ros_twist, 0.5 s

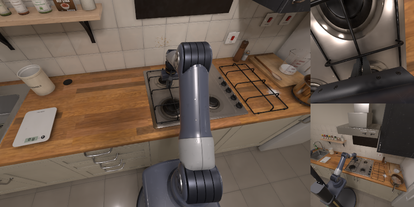R 633 -59 38, -1 3 -100, 1 100 3, 6. Base. Head -10 52. Camera 16 140 675, 61 -11 -79, -17 -99 0

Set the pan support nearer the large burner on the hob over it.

twist: {linear: {x: -0.001, y: -0.001, z: -0.004}, angular: {x: 0.00, y: 0.00, z: 0.00}}
gripper: {position: 0.031}
cmd_vel: {linear: {x: 0.000, y: 0.000}, angular: {z: 0.000}}
head: {pan: 0.00, tilt: 0.00}
